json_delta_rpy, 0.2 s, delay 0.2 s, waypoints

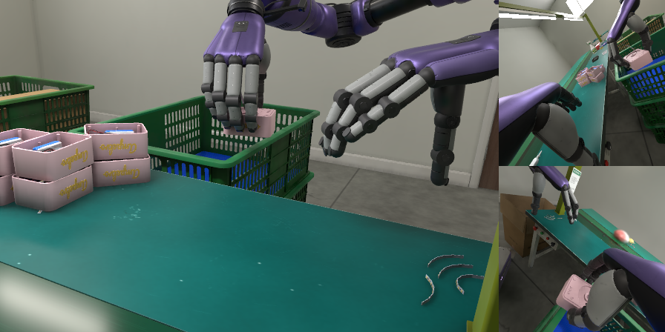R 682 -417 843, -8 3 -100, 53 85 -2, 76, tips 26 28 217, 36 131 219, 7 131 219, -22 131 213, -48 128 191. L 587 -28 861, 27 -8 -96, -92 28 -28, 168, tips 26 19 216, 37 -182 218, 7 -183 219, -22 -184 213, -49 -181 180. Camera 1042 542 1075, -33 -88 -33, -94 34 4

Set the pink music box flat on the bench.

{"right": {"position": {"x": 42.0, "y": 92.9, "z": 2.3}, "rotation": {"roll": 0.7, "pitch": -1.4, "yaw": 0.2}, "grip": 0.37, "thumb": {"thumb_x": -0.2, "thumb_y": 23.1, "thumb_z": -3.9}, "index": {"index_x": 0.3, "index_y": -13.3, "index_z": -2.0}, "middle": {"middle_x": 0.2, "middle_y": -7.3, "middle_z": -1.4}, "ring": {"ring_x": -0.4, "ring_y": -2.4, "ring_z": -0.2}, "little": {"little_x": 0.1, "little_y": -0.1, "little_z": 0.0}}, "left": {"position": {"x": -0.1, "y": -0.1, "z": -0.1}, "rotation": {"roll": 0.2, "pitch": 0.3, "yaw": -0.1}}}
